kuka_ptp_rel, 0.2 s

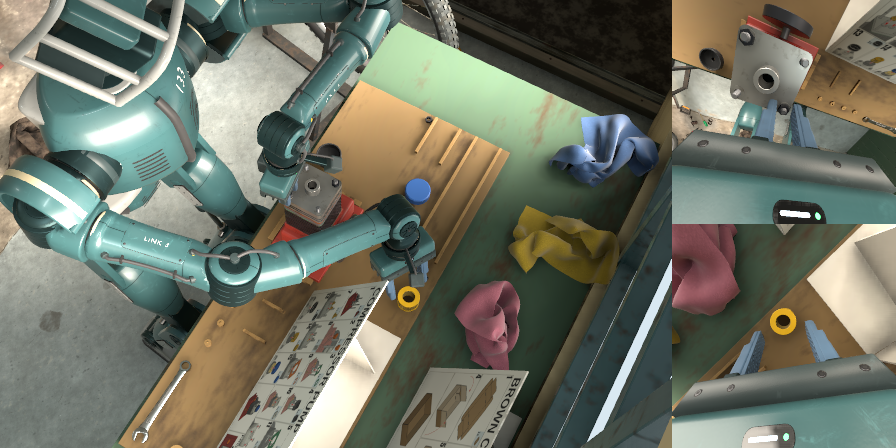R joints 85 -8 -102 49 -102 78 -88, 571 46 87, 22 -14 -97, -52 -86 0, 58. L joints 101 27 -90 122 101 -89 102, 321 49 227, 0 0 -100, 12 -99 0, 21. Torso joints 385. Base. Camera 750 -527 1696, -20 35 -91, 87 48 -1

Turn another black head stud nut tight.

R: PTP_REL {A1 -0.02, A2 -0.06, A3 0.01, A4 -0.14, A5 0.02, A6 0.00, A7 -0.08}
L: PTP_REL {A1 1.16, A2 -0.10, A3 -1.26, A4 -0.04, A5 0.48, A6 1.01, A7 22.39}
L: GRIP(0.0)
